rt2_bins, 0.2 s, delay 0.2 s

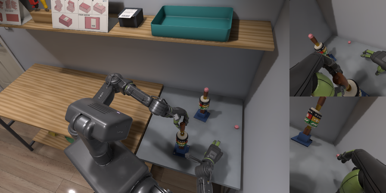R 531 -180 831, 49 17 -86, 87 1 49, 96, tips 15 -12 123, 24 106 124, 6 106 125, -10 40 66, -21 39 59. L 448 -23 1036, -2 -25 -97, -99 10 0, 22, tips 15 -29 124, 23 -66 125, 5 -66 125, -10 -43 55, -22 -41 51. Base. Camera -50 -356 1889, 44 54 -72, 69 -71 -11

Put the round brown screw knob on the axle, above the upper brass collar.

0 128 128 128 128 128 128 0 128 128 128 128 128 128 128 128 128 128 128 128 128 128 128 128 128 126 128 128 128 236 128 128 128 128 128 128 128 128 128 128 128 128 128 128 128 128 128 128
